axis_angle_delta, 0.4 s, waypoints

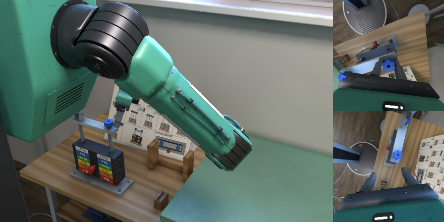R 374 -19 340, -1 35 -94, 92 38 13, 75. L 399 185 277, 0 0 -100, 51 86 0, 34. Base. Camera -443 -647 920, 77 42 -48, 48 -88 -1

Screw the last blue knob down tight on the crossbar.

right position: 0.0 0.0 0.0
left position: 0.1 0.1 0.1; rotation: 0.04 -0.02 1.00 11.7; gripper: 4.8
base: 0.0 0.0 0.0
